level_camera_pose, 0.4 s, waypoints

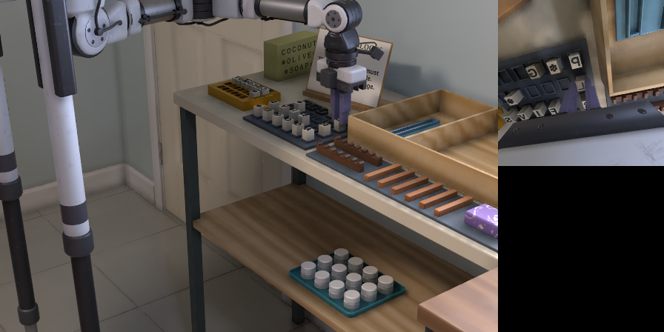R 187 649 1689, 1 100 -1, 57 -1 -82, 15. Base. Camera 690, -1 41 91, 100 2 0
R547662672501600499557499418015 B500500500

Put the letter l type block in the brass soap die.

R545653674501600499557499418000
